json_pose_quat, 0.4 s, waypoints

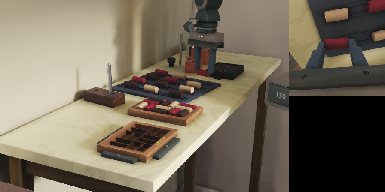R 221 -341 886, 0 0 -100, 22 -98 0, 43. Base. Camera 1238 739 1248, -56 -77 -30, -81 58 2
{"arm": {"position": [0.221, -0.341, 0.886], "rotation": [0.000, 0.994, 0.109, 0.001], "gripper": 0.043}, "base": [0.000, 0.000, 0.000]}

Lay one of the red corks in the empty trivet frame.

{"arm": {"position": [0.358, -0.245, 0.903], "rotation": [-0.001, 0.997, -0.082, -0.001], "gripper": 0.037}}
